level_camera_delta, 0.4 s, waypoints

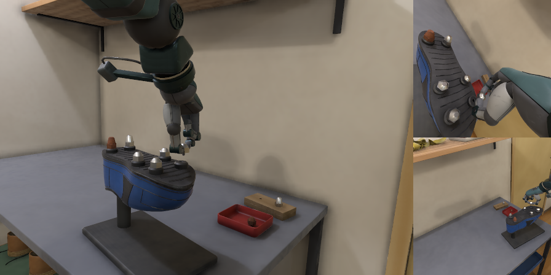R -33 121 509, 8 100 -2, 33 -1 95, 6, tips 18 32 107, 18 61 108, 6 45 63. Base. Camera 328, 1 17 98, 100 -4 0

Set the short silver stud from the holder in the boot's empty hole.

R495501495499500500494t500502499i501495497m500500500 B500500500
